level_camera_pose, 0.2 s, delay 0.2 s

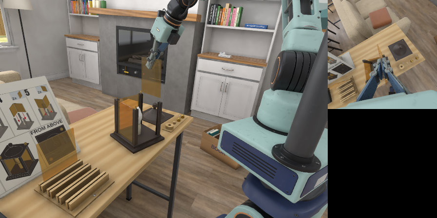R -38 159 817, -35 87 35, 71 0 71, 2. Base. Camera 1277, 3 39 92, 100 -8 0
R490540454465587535571500571002 B500500500

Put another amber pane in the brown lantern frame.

R490542454465587535571500571000
